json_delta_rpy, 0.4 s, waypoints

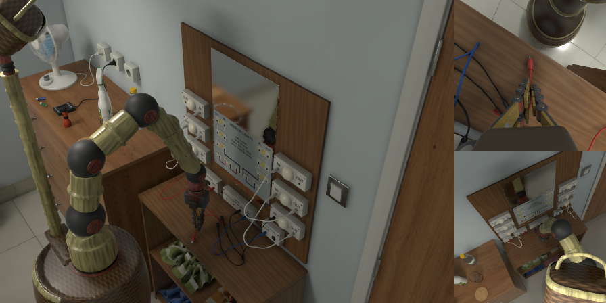R 486 26 47, -1 -1 -100, -56 83 0, 2. Base. Camera -299 -1181 1513, 49 63 -60, 79 -62 0

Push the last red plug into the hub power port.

{"arm": {"position": {"x": 22.8, "y": 42.0, "z": -17.4}, "rotation": {"roll": 0.3, "pitch": -0.3, "yaw": 9.7}, "grip": 0.00}, "base": {"forward": 0.2, "left": 0.0, "turn_left": 0.0}}
